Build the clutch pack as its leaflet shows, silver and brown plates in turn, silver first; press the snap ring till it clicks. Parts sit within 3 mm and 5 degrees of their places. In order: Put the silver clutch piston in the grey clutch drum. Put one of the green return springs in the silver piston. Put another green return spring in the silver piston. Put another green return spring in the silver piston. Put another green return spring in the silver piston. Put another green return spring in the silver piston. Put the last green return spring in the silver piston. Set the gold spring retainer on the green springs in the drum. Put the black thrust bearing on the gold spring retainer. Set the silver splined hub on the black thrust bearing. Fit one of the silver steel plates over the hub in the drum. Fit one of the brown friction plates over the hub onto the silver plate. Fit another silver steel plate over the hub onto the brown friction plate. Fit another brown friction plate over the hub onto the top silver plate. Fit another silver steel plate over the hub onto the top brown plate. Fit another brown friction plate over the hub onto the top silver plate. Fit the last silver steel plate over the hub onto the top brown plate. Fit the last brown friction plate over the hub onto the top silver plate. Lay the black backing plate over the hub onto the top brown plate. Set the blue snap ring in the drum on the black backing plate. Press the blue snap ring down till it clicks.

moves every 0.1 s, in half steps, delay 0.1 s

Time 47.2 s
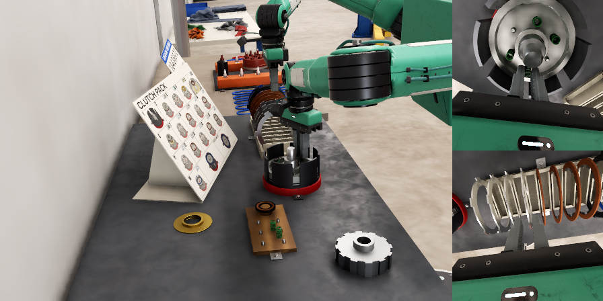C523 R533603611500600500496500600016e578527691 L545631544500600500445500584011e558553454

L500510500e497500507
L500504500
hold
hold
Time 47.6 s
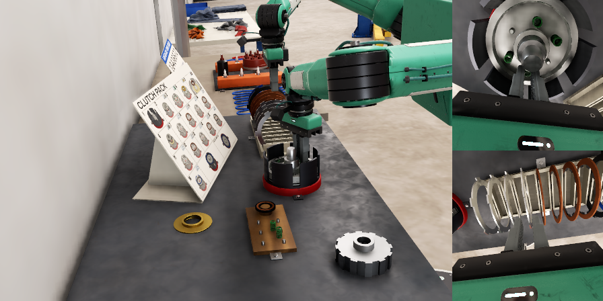C523 R533602611500600500496500600016e578527691 L544633544500600500446500584011e558554455

hold
L503498499499500502511
hold
hold
hold
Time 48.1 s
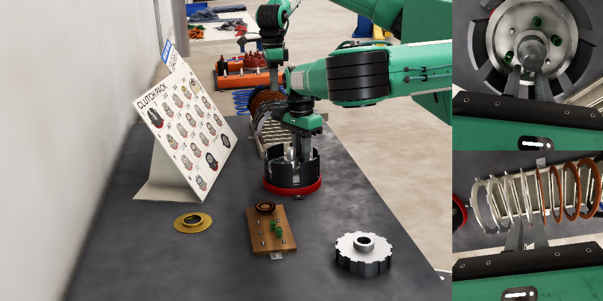C523 R533603611500600500496500600016e578527691 L544633544500600500445500584022e558554455

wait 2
L503478499
L501456496
L498436489500498500500
L494430476500492500500
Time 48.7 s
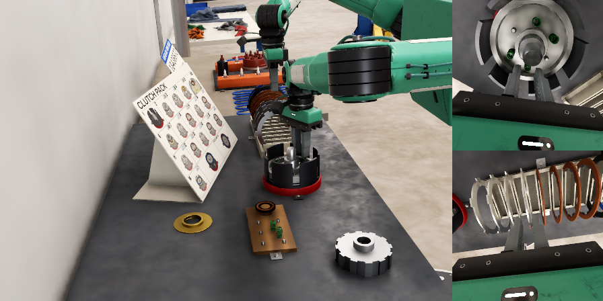C523 R533603611500600500496500600016e578527691 L544627543500600500445500584022e558551454

L484446451500484500500
L474470428500476500500
L467494411501472498500
L464506403500468500500e542506435
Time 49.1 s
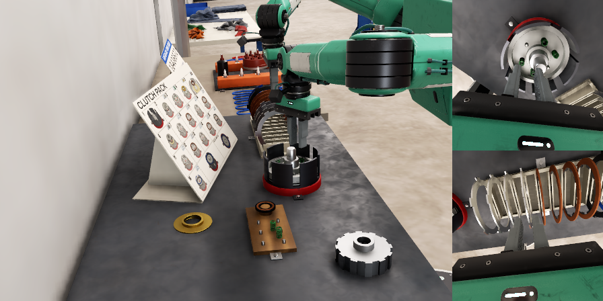C523 R533603611500600500496500600016e578527691 L540618532500600500435500576022e563546445

L464514403500468500500e542508439
L463518405500468500500e543510443
L465524406500468500500
L465526406499466502500
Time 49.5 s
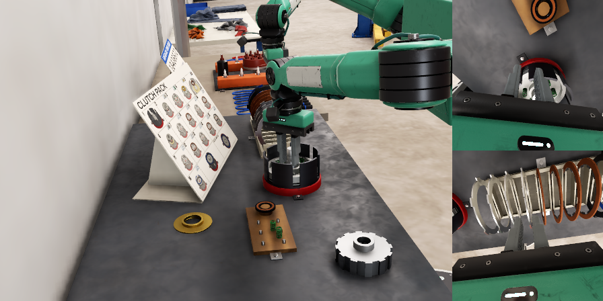C523 R533603611500600500496500600016e578527691 L532621512500600500419500559022e573548432

L465530406499466502500
L465532406500468500500
L464530407500468500500
L467530413499470502500e526512476
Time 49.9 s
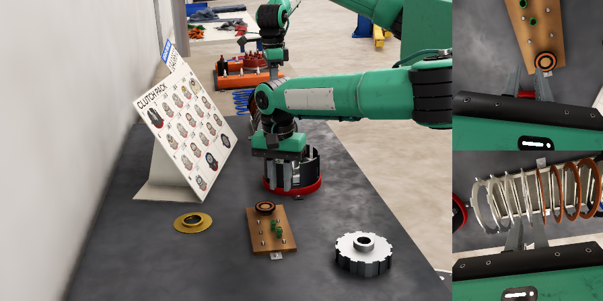C523 R533602611500600500496500600016e578527691 L524628492500600501407500537022e582553422

L474524428497476501500
L480514450497482501500
L492506476500490500500
L498500493
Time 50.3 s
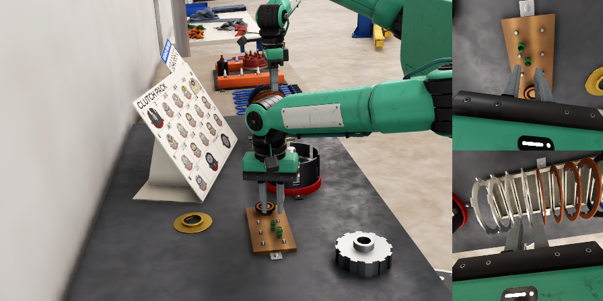C523 R533602611500600500496500600016e578527691 L519633478500600500402500522022e587555418

hold
hold
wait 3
L503498503
hold
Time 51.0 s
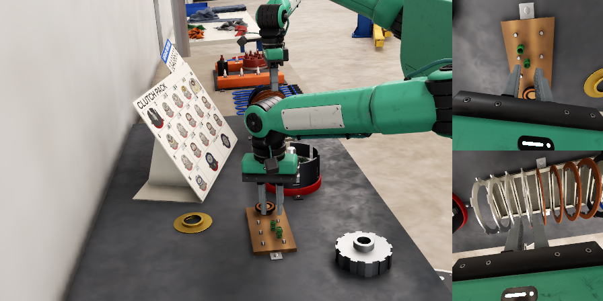C523 R533602611500600500496500600016e578527691 L519633478500600500402500521022e587555417

hold
hold
L502508501
L502518501
L503526499
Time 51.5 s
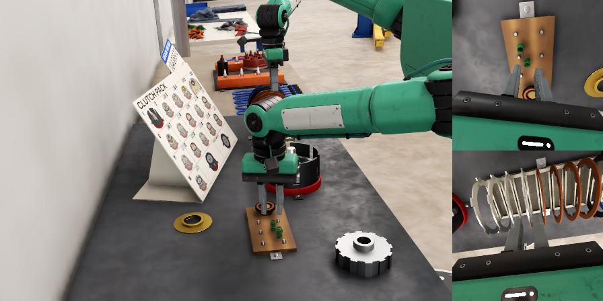C523 R533602611500600500496500600016e578527691 L519633478500600500402500521022e587555418

L503526499
L502520501
L502514501
L502506501
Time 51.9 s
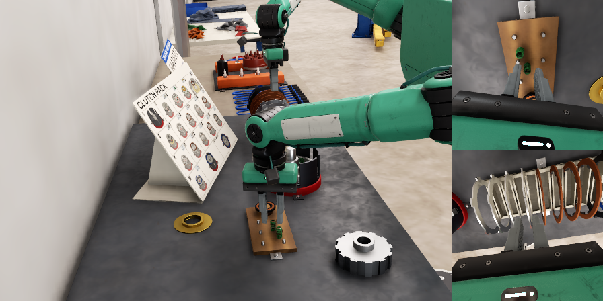C523 R533602611500600500496500600016e578527691 L519639478500600500402500521022e586558418

hold
hold
L502498501499500502478
hold
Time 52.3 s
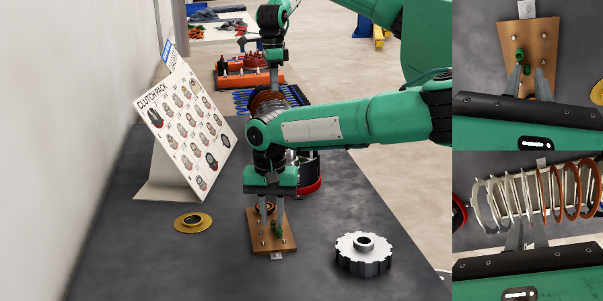C523 R533602611500600500496500600016e578527691 L519640478500600500402500521022e586558418

hold
hold
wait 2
L502478501
L503458503
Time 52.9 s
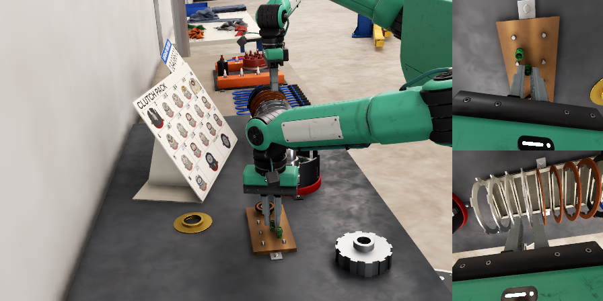C523 R533602611500600500496500600016e578527691 L519640478499600500402500521011e586558418

L508438514
L515432529501502498500e492466510
L524440556e480470520
L530458580500504500500
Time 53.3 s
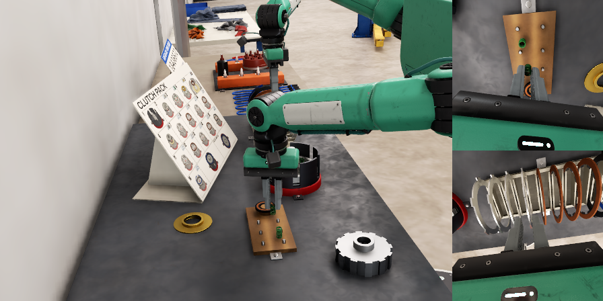C523 R533602611500600500496500600016e578527691 L520629481499600500402499522011e587553418

L534468592500506500500
L536470593500506500500
L537472593
L539472594500504500500e455482551
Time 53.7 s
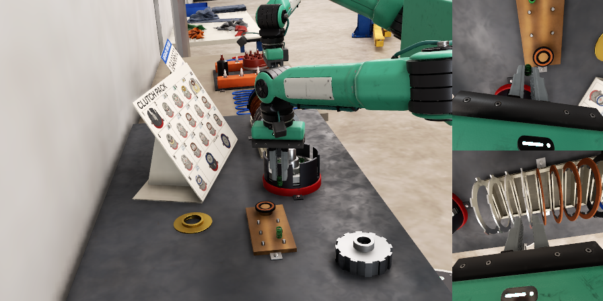C523 R533603611500600500496500600016e578527691 L526621499500600500403500525011e580549424

L537474595500504500500e456476554
L537476595500506500500
L535484588
L530496578501504498500
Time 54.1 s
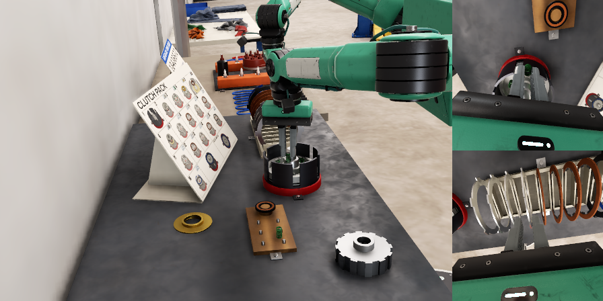C523 R533603611500600500496500600016e578527691 L534616519499600499404500528011e571545435

L519530546
L507560515
L503564499502500501500
L501546496
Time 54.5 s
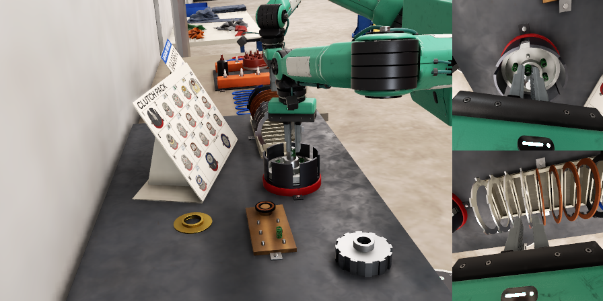C523 R533603611500600500496500600016e578527691 L538622530501600499404501530011e565548443

L503522497
hold
hold
hold
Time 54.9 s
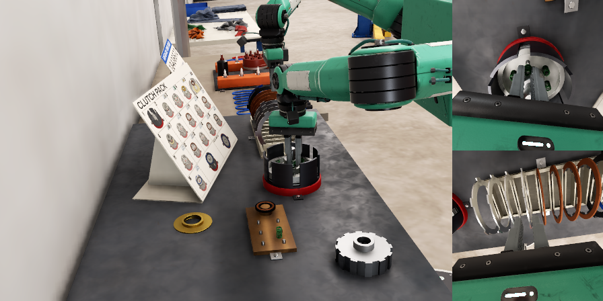C523 R533602611500600500496500600016e578527691 L538628530500600500405500530011e564551443

hold
hold
L501498498
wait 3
L503504499
L503512499
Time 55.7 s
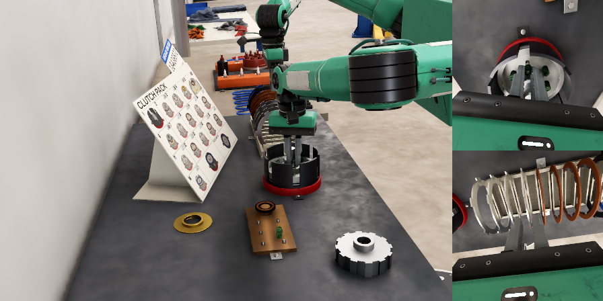C523 R533603611500600500496500600016e578527691 L537628530500600500405500530011e564551443

L503518499e496504505
L502520501
L502516501
L503512499
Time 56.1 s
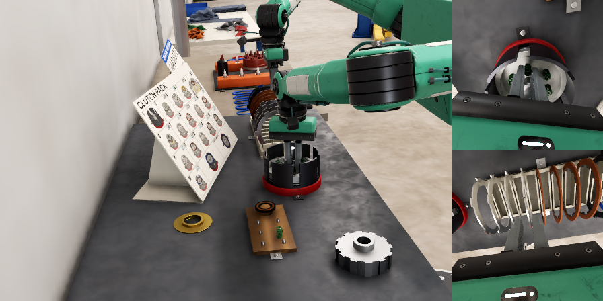C523 R533602611500600500496500600016e578527691 L538632530500600500405500530011e564552443

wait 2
L501498498
hold
L501498498500500500511
hold
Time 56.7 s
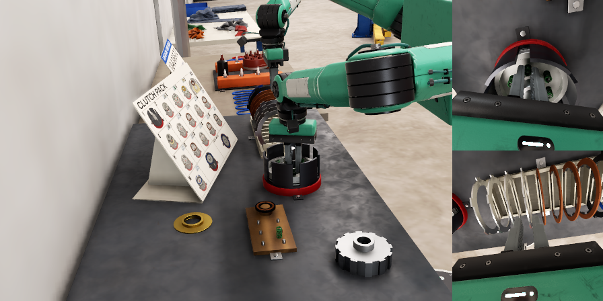C523 R533602611500600500496500600016e578527691 L538633530500600500405500530011e564553443

hold
hold
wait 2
L503478499
L503456499
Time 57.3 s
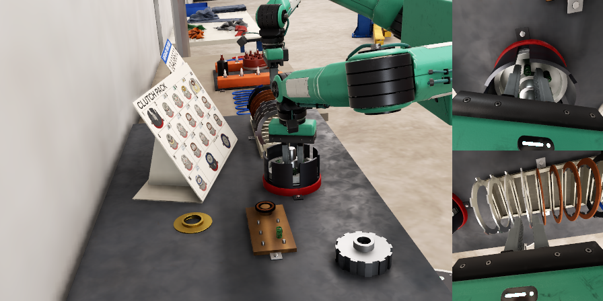C523 R533603611500600500496500600016e578527691 L537633530500600500405500530022e564553443

L501430496
L499420487
L490450453
L480492418
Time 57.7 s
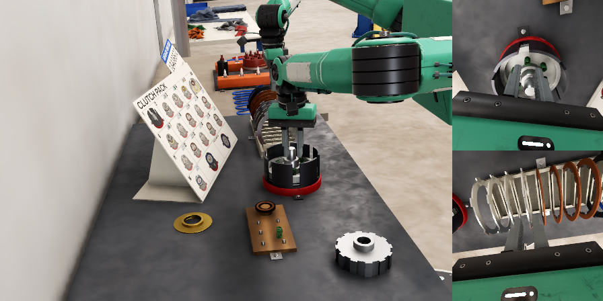C523 R533603611500600500496500600016e578527691 L537620528500600500405500530022e566547441

L474518398e548512435
L473524396e548512441
L474526398e549514444
L475526401
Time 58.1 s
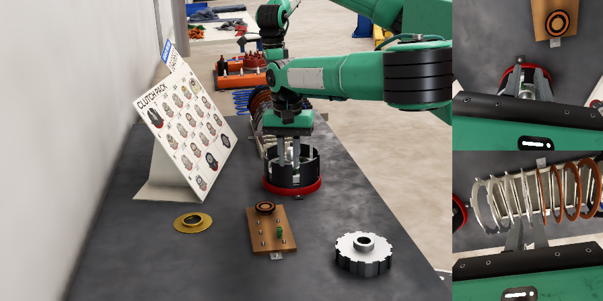C523 R533603611500600500496500600016e578527691 L532622509500600500405500530022e576548429

L475528401
L475528401
L474528400
L474526405499500502500e534510472
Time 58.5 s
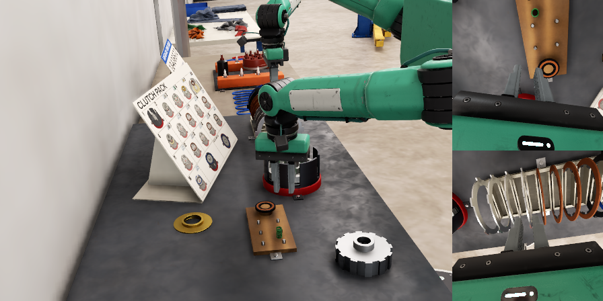C523 R533602611500600500496500600016e578527691 L526628488500600500405500530022e586553419

L482520425
L488512446
L495506474
L499500491
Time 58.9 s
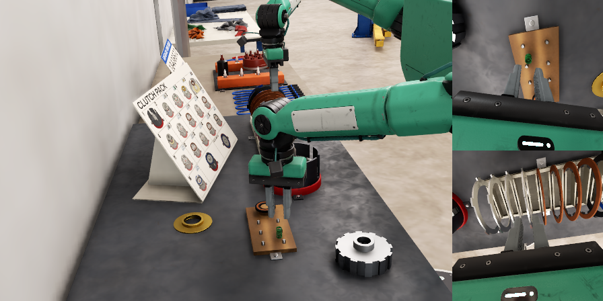C523 R533602611500600500496500600016e578527691 L522633472500600500405500530022e592555414

hold
hold
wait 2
L501498503
hold
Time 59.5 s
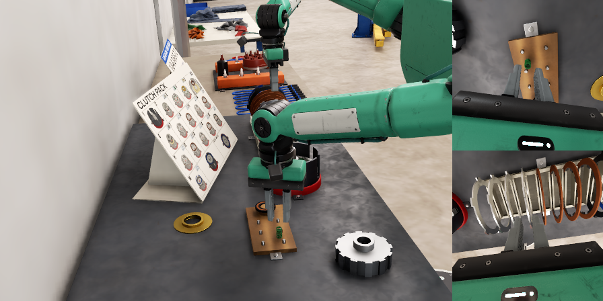C523 R533602611500600500496500600016e578527691 L522633471500600500405500530022e593555413

L501498503
hold
hold
L502506501
L502516501
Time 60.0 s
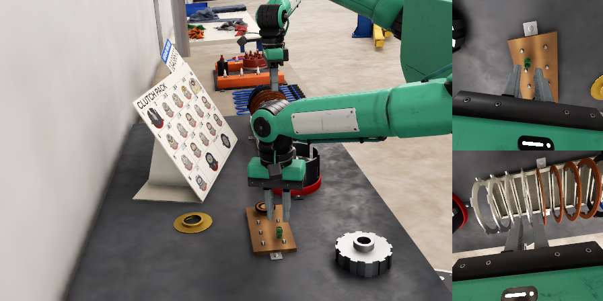C523 R533602611500600500496500600016e578527691 L521633471500600500405500530022e592555414

L502526501
L502528501
L504522501
L504514501
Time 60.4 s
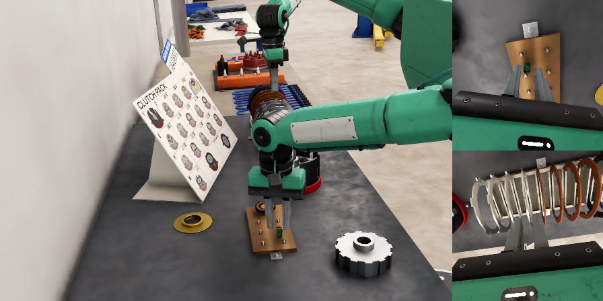C523 R533602611500600500496500600016e578527691 L521638471500600500405500530022e591557414

hold
hold
L503498499500500500478
hold
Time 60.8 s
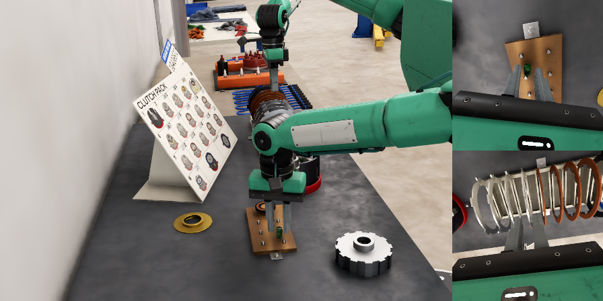C523 R533602611500600500496500600016e578527691 L522640471500600500405500530022e591558414

hold
hold
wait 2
L502474501
L502450505
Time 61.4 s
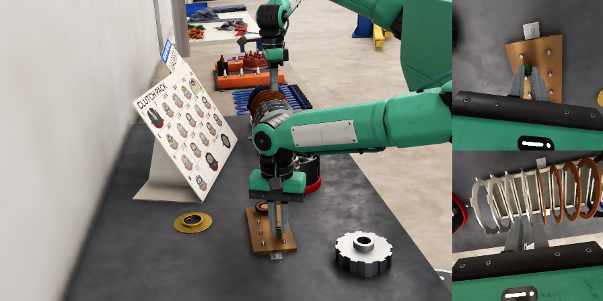C523 R533602611500600500496500600016e578527691 L522640471500600500405500530011e591558414

L506432524
L510432547e484470513
L516444577e469472525
L521462598e454480538
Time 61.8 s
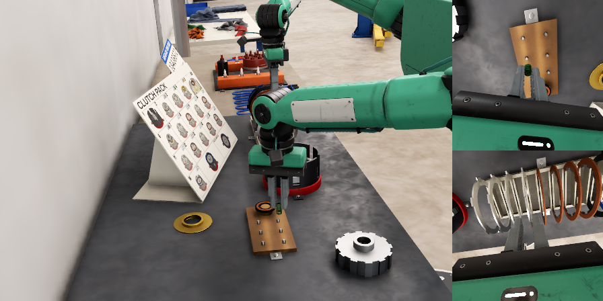C523 R533602611500600500496500600016e578527691 L523626478499600500405500530011e591553415

L523472609e446484546
L524472612e443480553
L524470612
L525470610
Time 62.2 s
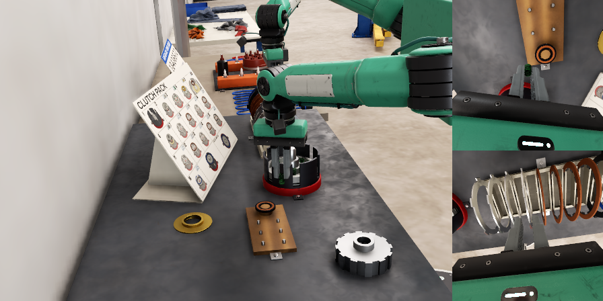C523 R533603611500600500496500600016e578527691 L527620500500600499405500530011e581549423

L525474610
L525476610
L524480612e446482580
L525484610
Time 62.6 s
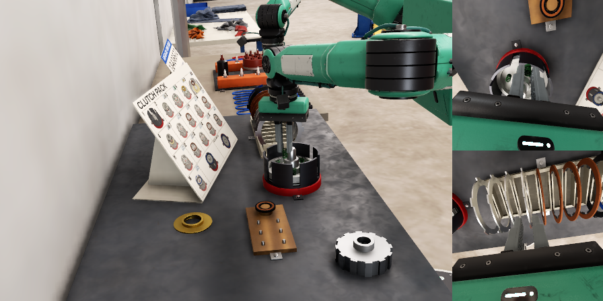C523 R533603611500600500496500600016e578527691 L532615524500600499405500530011e569545437

L523496603
L521512591
L514538565
L509556538
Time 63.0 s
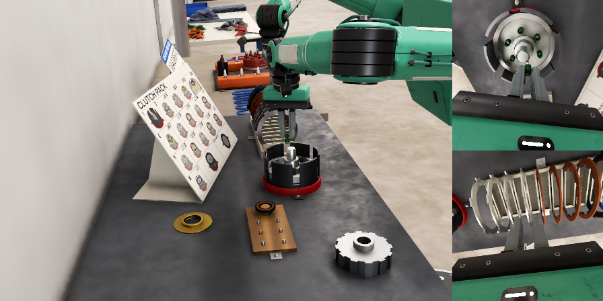C523 R533603611500600500496500600016e578527691 L536616545500600499405500530011e559544454

L505560515
L504548501
L503526499
hold
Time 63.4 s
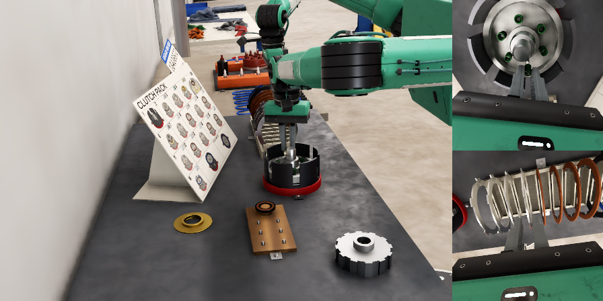C523 R533603611500600500496500600016e578527691 L536628548500600500405500530011e556550459

hold
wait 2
L501498496
L502498494
hold
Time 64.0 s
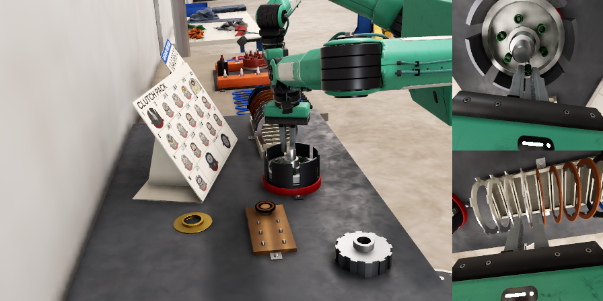C523 R533603611500600500496500600016e578527691 L536628548500600500405500530011e556551459

hold
hold
L503506499
L503512499
L503518499
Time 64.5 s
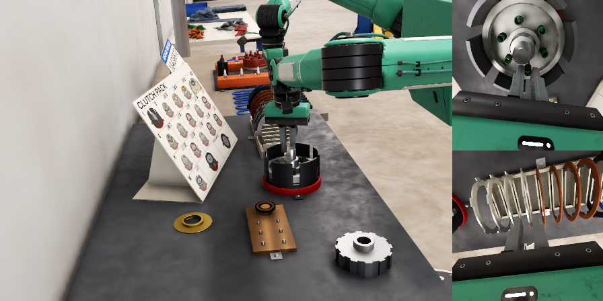C523 R533603611500600500496500600016e578527691 L536628548500600500405500530011e556551459

L503520499
L503516497
L501512496
hold
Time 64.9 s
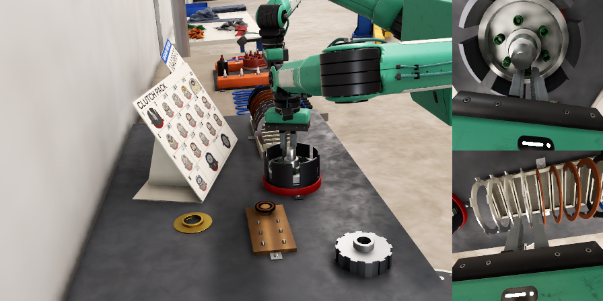C523 R533603611500600500496500600016e578527691 L537632548500600500405500530011e556553459

hold
hold
L501498496500500500511
hold
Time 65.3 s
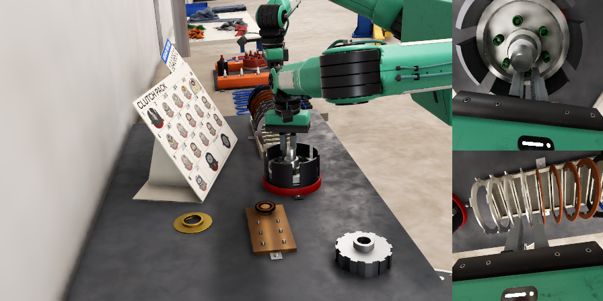C523 R533603611500600500496500600016e578527691 L537633548500600500405500530011e556554459

hold
L503498499
hold
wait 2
L503478499e500482504
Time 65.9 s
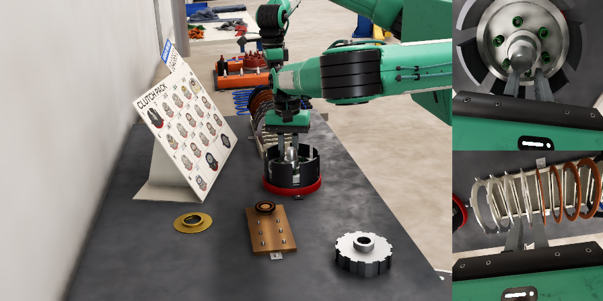C523 R533603611500600500496500600016e578527691 L537633548500600500405500530022e556554459

L501456498e503474499
L495436492e507464494
L483430483500504500500e510466485
L461446466500508500500
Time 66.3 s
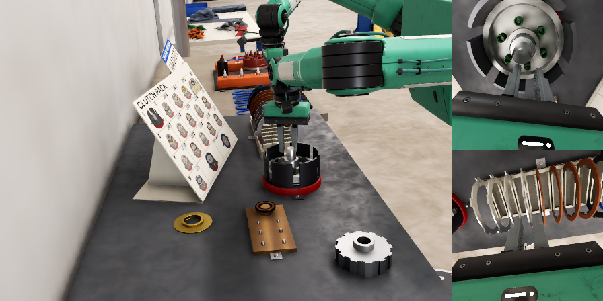C523 R533602611500600500496500600016e578527691 L536625547500600500405500530022e557549458

L443470448500512500540
L428490436500514500540
L421502432500514500533
L421512432500516500500
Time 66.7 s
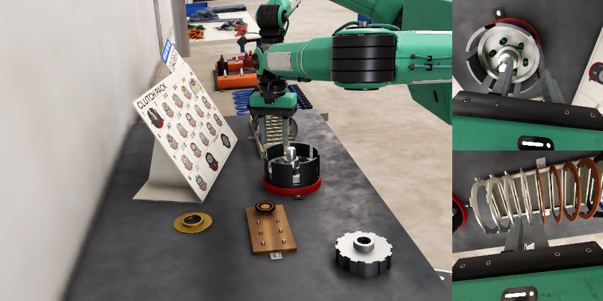C523 R533603611500600500496500600016e578527691 L525618538500600500407500537056e560546452

L423516432500516500500
L422522434499516502500
L422528434499516502500
L424532435499516502500
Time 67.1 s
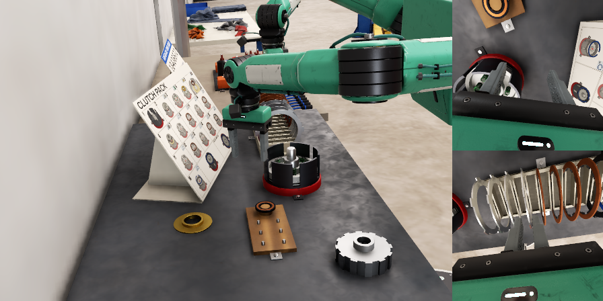C523 R533602611500600500496500600016e578527691 L508621524501600500412500548068e561551448

L426532436499514502500e495522507
L426534436499514502500e490524515
L425534438499516502500e488528521
L423536437499516502500
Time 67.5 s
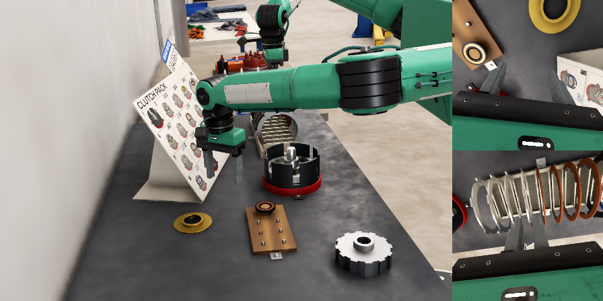C523 R533603611500600500496500600016e578527691 L491629510500600500418501557068e560556449

L427534438499516502500
L442526450499512502500
L461516466501508503500
L482506485
